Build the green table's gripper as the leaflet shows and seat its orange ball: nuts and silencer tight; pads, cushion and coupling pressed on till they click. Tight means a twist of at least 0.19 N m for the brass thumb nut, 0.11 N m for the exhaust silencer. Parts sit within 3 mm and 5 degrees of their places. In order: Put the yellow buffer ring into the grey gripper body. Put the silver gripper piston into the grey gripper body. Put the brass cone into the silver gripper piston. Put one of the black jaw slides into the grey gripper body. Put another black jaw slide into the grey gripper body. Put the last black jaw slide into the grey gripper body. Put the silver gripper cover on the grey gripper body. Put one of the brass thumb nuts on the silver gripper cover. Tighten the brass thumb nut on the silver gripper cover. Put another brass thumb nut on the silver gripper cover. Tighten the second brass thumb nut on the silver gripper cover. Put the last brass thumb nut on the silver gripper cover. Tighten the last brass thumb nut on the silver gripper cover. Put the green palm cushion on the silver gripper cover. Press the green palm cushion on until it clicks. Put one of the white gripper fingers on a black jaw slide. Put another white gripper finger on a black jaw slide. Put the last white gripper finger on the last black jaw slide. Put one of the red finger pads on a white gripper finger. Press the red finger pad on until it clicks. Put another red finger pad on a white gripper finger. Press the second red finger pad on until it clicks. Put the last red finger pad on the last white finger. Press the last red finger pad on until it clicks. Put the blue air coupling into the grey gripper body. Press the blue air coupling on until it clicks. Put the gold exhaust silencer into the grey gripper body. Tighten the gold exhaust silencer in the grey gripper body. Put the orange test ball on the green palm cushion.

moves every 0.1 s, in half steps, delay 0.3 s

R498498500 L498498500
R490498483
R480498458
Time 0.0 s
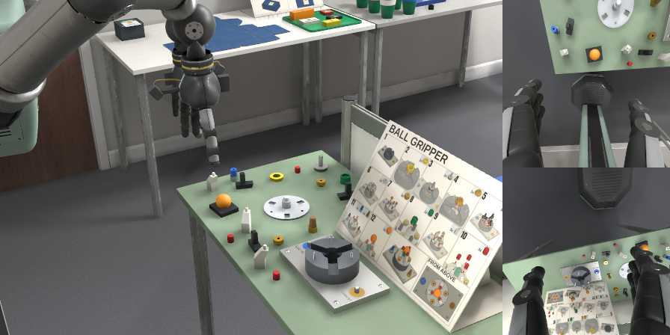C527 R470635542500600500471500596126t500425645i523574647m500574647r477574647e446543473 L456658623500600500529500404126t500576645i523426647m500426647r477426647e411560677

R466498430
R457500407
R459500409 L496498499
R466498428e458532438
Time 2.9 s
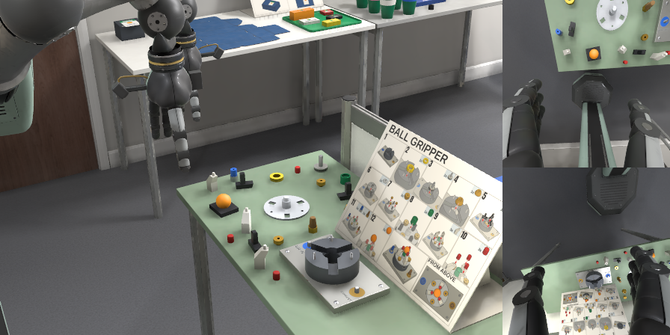C527 R459624517500600500471500596126t500425645i523574647m500574647r477574647e432543449 L456647623500600500529500404126t500576645i523426647m500426647r477426647e411549677

B513489486
B523480476
B531472466
R508504489 B538466459
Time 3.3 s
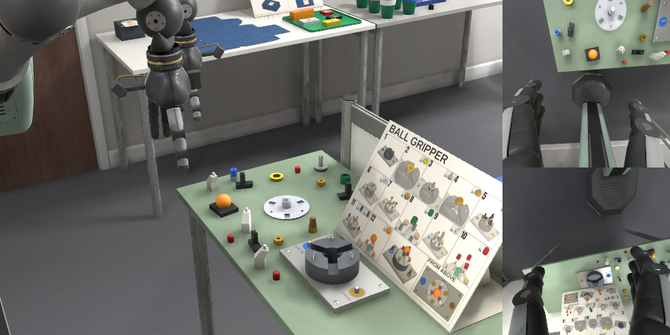C527 R459623515501600500472500596126t500425645i523574647m500574647r477574647e432543448 L457647622501600500528499404126t500576645i523426647m500426647r477426647e412549676

B543461453
B545458450
B545459450
B544460451
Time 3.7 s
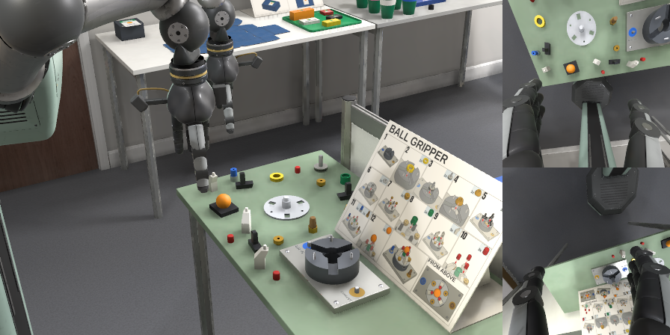C527 R472624495500600500483500598126t500425645i523574647m500574647r477574647e436543433 L482647601500600500517500401126t500576645i523426647m500426647r477426647e439549662

B539464456
B534469462
B527476471
B518484480
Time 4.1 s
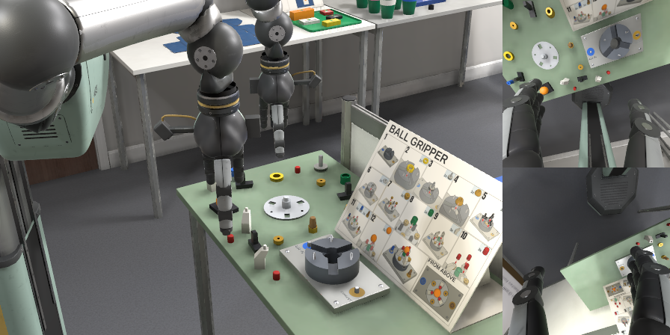C527 R484624464500600500498500600126t500425645i523574647m500574647r477574647e439543409 L510647568500600500502500400126t500576645i523426647m500426647r477426647e477549635

B508493491
hold
hold
hold
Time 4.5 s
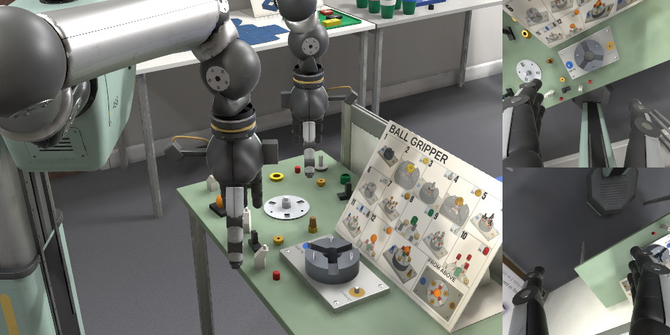C527 R489624447500600500506500600126t500425645i523574647m500574647r477574647e439542394 L522647548500600500494500400126t500576645i523426647m500426647r477426647e498549616

hold
hold
hold
hold
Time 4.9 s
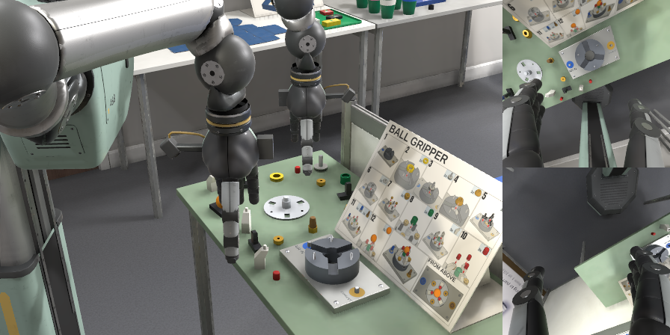C527 R488623449501600500505500600126t500425645i523574647m500574647r477574647e439542394 L521647550500600499494499400126t500576645i523426647m500426647r477426647e498549616

hold
L496498504
hold
Li500497499r500497499
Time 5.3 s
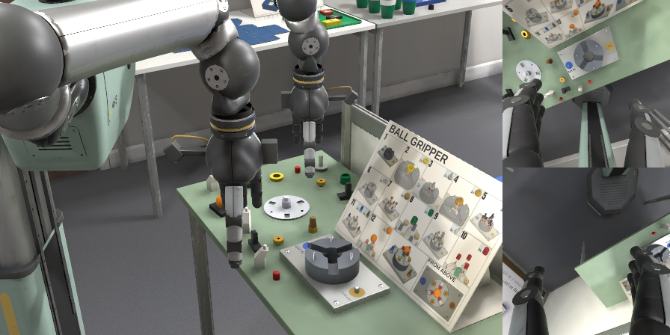C527 R489624448500600500506500600126t500425645i523574647m500574647r477574647e439543394 L522647549500600500494500400126t500576645i523426647m500426647r477426647e499549615

Li500488494r500488494
Li500482490r500482490
Li500481489r500481489
L496498502i500486491r500486491
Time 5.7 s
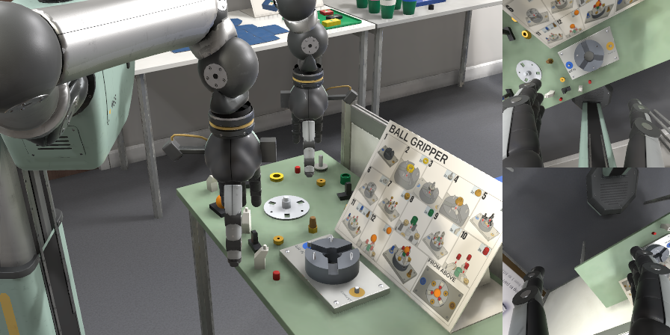C527 R489624448501600500506500600126t500425645i523574647m500574647r477574647e439543394 L522647549500600500494500400126t500576645i523424646m500426647r477424646e498549615

Li500490492r500490492
Li500493494r500493494
Li500495496r500495496
L498500504t500499500m500501500
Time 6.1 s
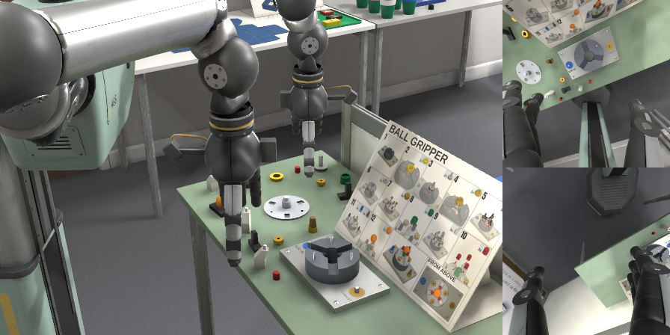C527 R489624448501600500506500600126t500425645i523574647m500574647r477574647e439543394 L522647549500600500494500400126t500576645i523404634m500426647r477404634e498549615

L495510525t500495500m500505500
L492524551t500492500m500508500
L491538579500492500500t500490500m500509500
L489548602500480500500t500490500m500510500
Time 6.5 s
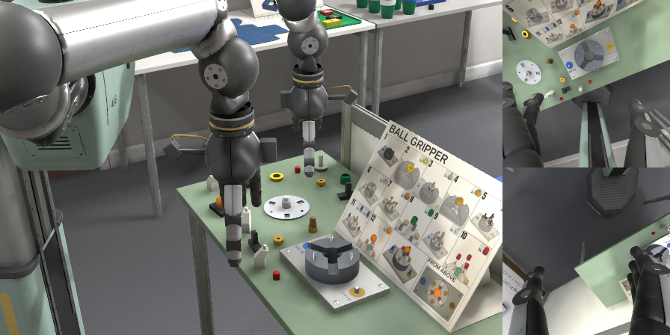C527 R489624448500600500506500600126t500425645i523574647m500574647r477574647e439543394 L522647550500600500494500400126t500575645i523397629m500427647r477397629e498549615

L486554614500472500500t500491500m500510500
L485558616500466500500t500493500m500511500e453536588
L485558618500462500500t500494500m500511500
L487556616500458500500t500494499m500511499
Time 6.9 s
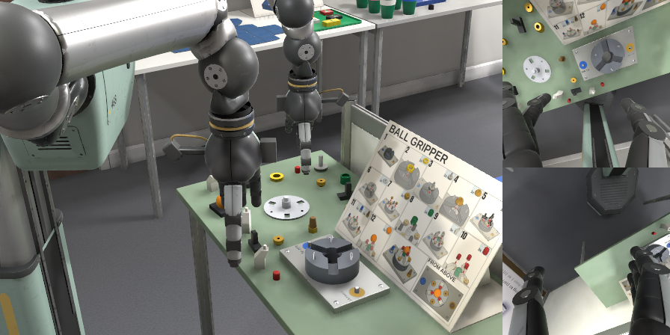C527 R489624448500600500506500600126t500425645i523574647m500574647r477574647e439543394 L520657568500600500504500400107t500563646i523397629m500439647r477397629e494555629

L486556614500456500500t500493499m500511496
L487558616502454500500t500492499m500511492e435558568
L487558616502454500500t500492500m500511489e430558562
L485558616502454500500t500491498m500505493e431554552
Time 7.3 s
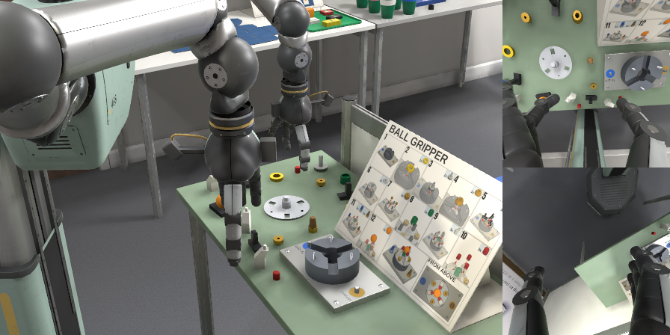C527 R489624449501600500506500600126t500425645i523574647m500574647r477574647e439543394 L517670594500600499534499406085t500556645i523397629m500453646r477397629e482564648

L487556616502454500500t500491494m500504493
L487556616500456500500t500491491m500503494e441540533
L486558614500460498500t500491489
L488556612502464498500t500495493
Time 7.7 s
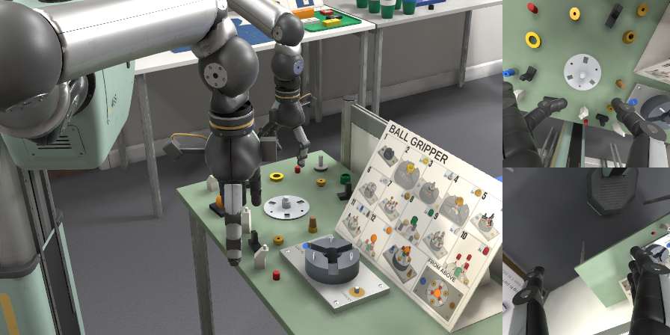C527 R489624449501600500506500600126t500425645i523574647m500574647r477574647e439543394 L515683620500600500564500424064t500547644i523397629m500465636r477397629e466576661

L488556608502470500500t500497496
L487556600502478500500t500498496
L492550571502488498500t500498497
L496544537t500499502i500501501m500505499r500501501
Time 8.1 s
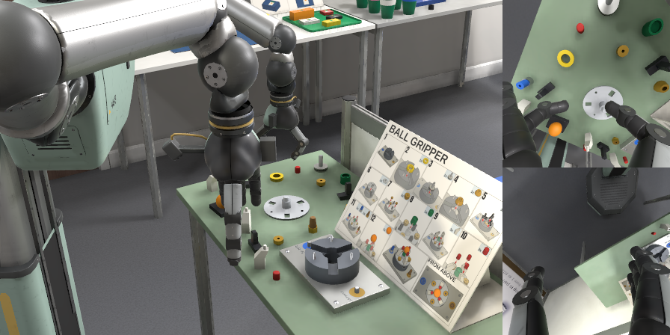C527 R488624449501600500506500600126t500425645i523574647m500574647r477574647e439543394 L512696646500600499584500446050t500536633i523397629m500468630r477397629e454583667

L497528512t500502503i500500499m500500501r500500499
L496508502t500500499i500500499m500499501r500500499
L498498498t500499497i500499499r500499499
L498498498500500500500
